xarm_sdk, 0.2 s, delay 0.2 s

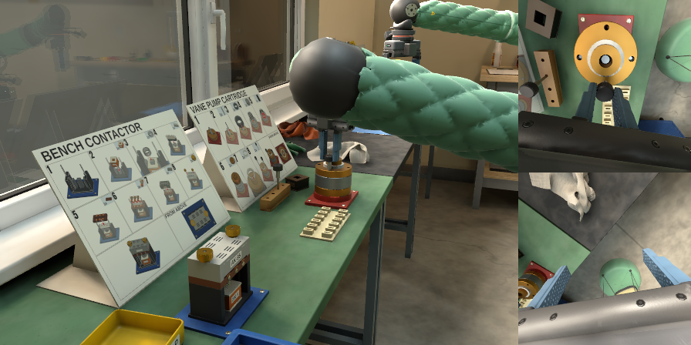R 756 -248 281, 0 1 -100, -32 -95 0, 110. L 724 183 134, 0 0 -100, -99 -11 0, 24. Camera 51 1209 474, 63 -71 -30, -75 -66 -1
right.set_servo_cartesian([756.2, -247.8, 280.5, -179.7, 0.3, -18.9])
right.set_gripper_position(850)
left.set_servo_cartesian([723.8, 183.3, 134.4, -180.0, 0.2, -83.9])
left.set_gripper_position(189)

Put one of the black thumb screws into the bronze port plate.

right.set_servo_cartesian([756.2, -247.7, 280.5, -179.8, 0.3, -18.9])
left.set_servo_cartesian([724.1, 182.9, 133.8, -180.0, 0.2, -135.7])
left.set_gripper_position(3)
